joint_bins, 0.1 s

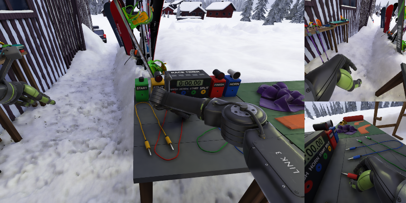R joints 89 11 -102 52 -132 100 -13, 679 -236 793, 61 -24 -76, -37 -93 -1, 13, tips 16 28 124, 16 68 125, 6 44 74, -10 40 66, -22 39 60. L joints 66 55 -37 105 49 -83 90, 587 310 949, 46 -46 -76, -71 -71 0, 17, tips 15 -24 124, 15 -69 126, 6 -43 75, -10 -40 66, -22 -39 60. Torso joints 229. Base. Camera 109 -8 1220, 84 -10 -54, -11 -99 0

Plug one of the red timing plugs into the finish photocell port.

128 128 128 128 128 128 128 21 128 129 128 128 127 128 128 128 128 128 128 128 128 128 128 128 128 128 128 128 128 128 47 128 128 128 128 128 128 128 128 128 128 128 128 128 128 128 128 128 128 128
